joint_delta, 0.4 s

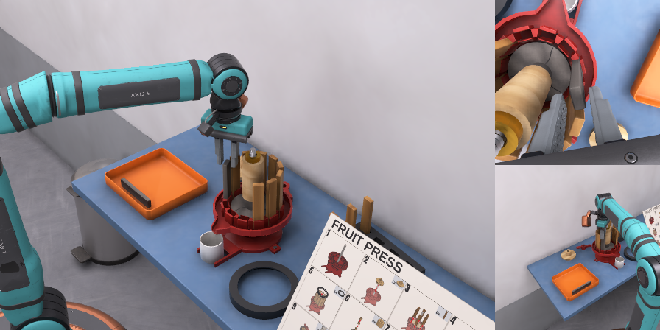R joints 4 -9 102 0 88 -53, 563 -32 209, -1 0 -100, -76 65 0, 25. Camera 114 -1301 1165, 30 75 -59, 93 -37 0

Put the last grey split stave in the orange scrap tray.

R498498515497484502475
